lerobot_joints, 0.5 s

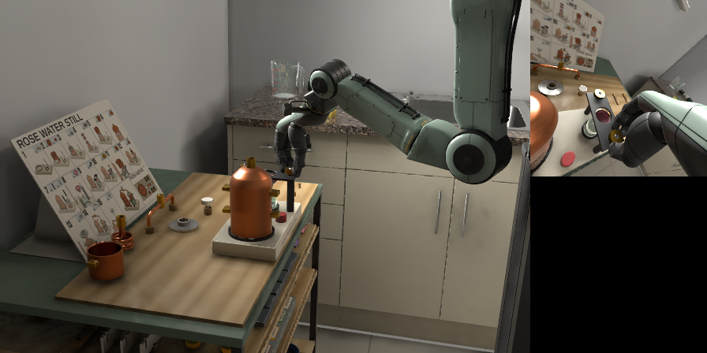R joints 24 -12 125 -15 -79 24, 430 -191 1016, 0 1 -100, 65 -76 0, 20, tips 18 37 148, 31 77 149, 8 75 148, -14 51 68. Torso joints 838. Base. Camera 138 1228 1504, 23 -91 -33, -97 -25 1
{"j1.pos": 23.6, "j2.pos": -12.4, "j3.pos": 125.5, "j4.pos": -15.1, "j5.pos": -79.3, "j6.pos": 24.0, "grip.pos": 17, "thumb_x.pos": 18.3, "thumb_y.pos": 36.9, "thumb_z.pos": 148.1, "index_x.pos": 30.5, "index_y.pos": 76.9, "index_z.pos": 149.4, "middle_x.pos": 8.4, "middle_y.pos": 75.0, "middle_z.pos": 148.5, "ring_x.pos": -13.6, "ring_y.pos": 50.7, "ring_z.pos": 67.9, "t1.pos": 837.6, "forward.pos": 0.0, "left.pos": 0.0, "turn_left.pos": 0.0}

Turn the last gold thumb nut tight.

{"j1.pos": 11.5, "j2.pos": -3.5, "j3.pos": 117.2, "j4.pos": -37.1, "j5.pos": -102.2, "j6.pos": 66.3, "grip.pos": 4, "thumb_x.pos": 21.4, "thumb_y.pos": 50.7, "thumb_z.pos": 144.1, "index_x.pos": 29.5, "index_y.pos": 70.3, "index_z.pos": 147.6, "middle_x.pos": 8.2, "middle_y.pos": 70.8, "middle_z.pos": 146.8, "ring_x.pos": -13.5, "ring_y.pos": 50.5, "ring_z.pos": 67.8, "t1.pos": 837.6, "forward.pos": 0.0, "left.pos": 0.0, "turn_left.pos": 0.0}
